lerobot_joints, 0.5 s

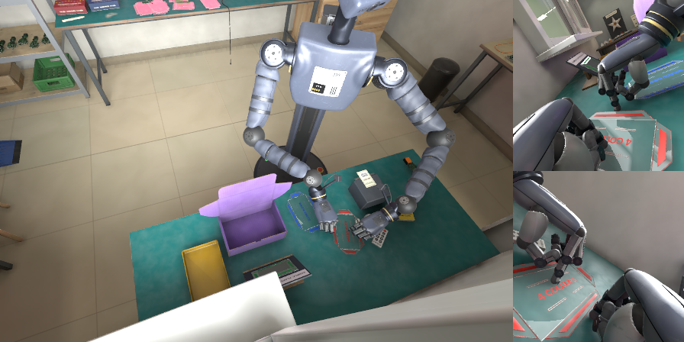R joints 39 8 -66 82 0 -41 51, 578 127 790, 31 28 -91, 81 43 41, 0, tips 21 44 80, 17 48 125, 6 44 75, -10 41 66, -22 39 60. L joints 43 55 -66 84 125 -28 -57, 562 214 791, 11 -40 -91, -68 63 -36, 0, tips 22 -44 81, 17 -47 124, 6 -44 74, -10 -40 66, -22 -39 60. Torso joints 675. Base. Camera 1010 -158 1784, -54 -5 -84, -18 98 6
{"right_j1.pos": 38.8, "right_j2.pos": 7.7, "right_j3.pos": -65.9, "right_j4.pos": 81.6, "right_j5.pos": -0.5, "right_j6.pos": -41.2, "right_j7.pos": 51.3, "right_grip.pos": 0, "right_thumb_x.pos": 20.9, "right_thumb_y.pos": 44.1, "right_thumb_z.pos": 80.4, "right_index_x.pos": 17.3, "right_index_y.pos": 48.0, "right_index_z.pos": 124.6, "right_middle_x.pos": 6.1, "right_middle_y.pos": 43.7, "right_middle_z.pos": 74.5, "right_ring_x.pos": -10.2, "right_ring_y.pos": 40.7, "right_ring_z.pos": 66.0, "right_little_x.pos": -22.2, "right_little_y.pos": 38.7, "right_little_z.pos": 59.8, "left_j1.pos": 42.5, "left_j2.pos": 55.0, "left_j3.pos": -65.5, "left_j4.pos": 83.8, "left_j5.pos": 124.7, "left_j6.pos": -28.0, "left_j7.pos": -56.6, "left_grip.pos": 0, "left_thumb_x.pos": 21.5, "left_thumb_y.pos": -43.7, "left_thumb_z.pos": 80.5, "left_index_x.pos": 17.3, "left_index_y.pos": -47.3, "left_index_z.pos": 124.4, "left_middle_x.pos": 5.8, "left_middle_y.pos": -43.7, "left_middle_z.pos": 74.4, "left_ring_x.pos": -9.9, "left_ring_y.pos": -40.5, "left_ring_z.pos": 66.2, "left_little_x.pos": -22.2, "left_little_y.pos": -38.7, "left_little_z.pos": 59.8, "t1.pos": 675.0, "forward.pos": 0.0, "left.pos": 0.0, "turn_left.pos": 0.0}

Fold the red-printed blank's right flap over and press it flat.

{"right_j1.pos": 39.2, "right_j2.pos": 6.5, "right_j3.pos": -65.9, "right_j4.pos": 81.1, "right_j5.pos": -0.3, "right_j6.pos": -42.2, "right_j7.pos": 51.1, "right_grip.pos": 0, "right_thumb_x.pos": 21.4, "right_thumb_y.pos": 44.1, "right_thumb_z.pos": 80.5, "right_index_x.pos": 17.4, "right_index_y.pos": 47.9, "right_index_z.pos": 125.0, "right_middle_x.pos": 6.1, "right_middle_y.pos": 43.5, "right_middle_z.pos": 74.8, "right_ring_x.pos": -10.3, "right_ring_y.pos": 40.7, "right_ring_z.pos": 65.9, "right_little_x.pos": -22.5, "right_little_y.pos": 39.0, "right_little_z.pos": 59.2, "left_j1.pos": 42.1, "left_j2.pos": 54.2, "left_j3.pos": -65.8, "left_j4.pos": 82.5, "left_j5.pos": 124.7, "left_j6.pos": -28.4, "left_j7.pos": -57.2, "left_grip.pos": 0, "left_thumb_x.pos": 21.5, "left_thumb_y.pos": -43.9, "left_thumb_z.pos": 80.6, "left_index_x.pos": 16.3, "left_index_y.pos": -49.3, "left_index_z.pos": 124.3, "left_middle_x.pos": 5.8, "left_middle_y.pos": -43.7, "left_middle_z.pos": 74.3, "left_ring_x.pos": -9.9, "left_ring_y.pos": -40.7, "left_ring_z.pos": 66.6, "left_little_x.pos": -22.5, "left_little_y.pos": -39.0, "left_little_z.pos": 59.2, "t1.pos": 674.2, "forward.pos": 0.0, "left.pos": 0.0, "turn_left.pos": 0.0}
